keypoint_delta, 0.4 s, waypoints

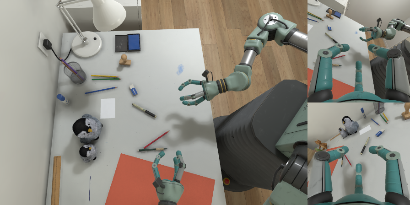R 150 811 293, -93 34 -16, 21 82 53, 58, tips 0 -37 147, 32 19 147, -32 18 147. L 82 723 29, 15 31 94, 53 -82 19, 54, tips 0 35 146, 30 -17 147, -30 -18 147. Camera 962, 2 95 31, 100 -2 0

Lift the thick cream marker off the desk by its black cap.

R428539452494546554551555493i500500500m500500500 L464532540532449486590482495t500500500i500500500m500500500
